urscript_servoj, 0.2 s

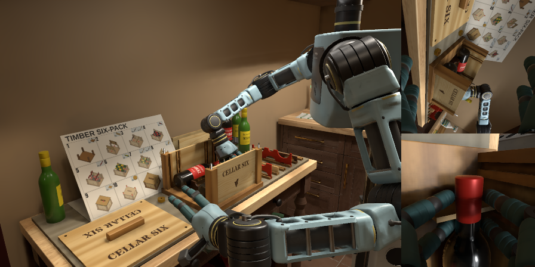R joints 61 40 -92 87 95 -84 -109, 357 -162 71, -49 11 -86, -77 40 49, 28, tips 18 -21 130, 19 23 131, -19 21 132, -19 -23 131. L joints -24 19 35 103 -81 79 -60, 391 332 171, 61 -73 -32, 49 3 87, 112, tips 19 66 131, 19 -66 131, -19 -66 131, -19 66 131. Torso joints 864. Base. Camera 222 889 533, 25 -93 -27, -97 -25 -3
servoj([1.0692, 0.6953, -1.6098, 1.5164, 1.6625, -1.4627, -1.9107]) # right
rq_move(192) # right
set_thumb([0.018, -0.021, 0.130]) # right
set_index([0.019, 0.023, 0.131]) # right
set_middle([-0.019, 0.021, 0.132]) # right
set_ring([-0.019, -0.023, 0.131]) # right
servoj([-0.4114, 0.3346, 0.6158, 1.8043, -1.4121, 1.3758, -1.0467]) # left
rq_move(0) # left
set_thumb([0.019, 0.066, 0.131]) # left
set_index([0.019, -0.066, 0.131]) # left
set_middle([-0.019, -0.066, 0.131]) # left
set_ring([-0.019, 0.066, 0.131]) # left
set_torso([0.864])
set_base([0.000, 0.000, 0.0000])

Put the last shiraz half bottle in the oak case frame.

servoj([1.1003, 0.7031, -1.5909, 1.5220, 1.6837, -1.5026, -1.9097]) # right
rq_move(194) # right
set_thumb([0.018, -0.020, 0.130]) # right
set_index([0.019, 0.022, 0.131]) # right
set_middle([-0.019, 0.023, 0.131]) # right
set_base([0.000, 0.000, -0.0001])
